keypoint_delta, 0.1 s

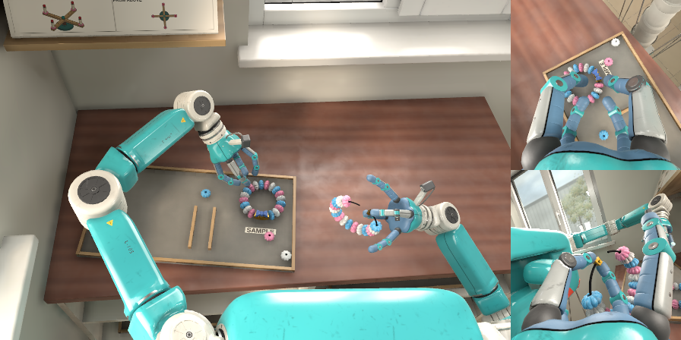R 285 855 490, -89 -42 -18, -46 81 37, 6, tips 0 -9 123, 76 0 122, 0 10 123, -76 0 122. L 13 916 620, 55 77 -32, 9 -44 -89, 32, tips 0 23 124, 23 0 123, 0 -23 123, -23 0 123. Base. Camera 1080, 3 82 57, 100 -4 0

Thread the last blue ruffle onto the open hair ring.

R500500500497505502503495498t500506497i499500500m500490495r501500500 L470515508461538520451525533i500500500m500500500r500500500 B500500500
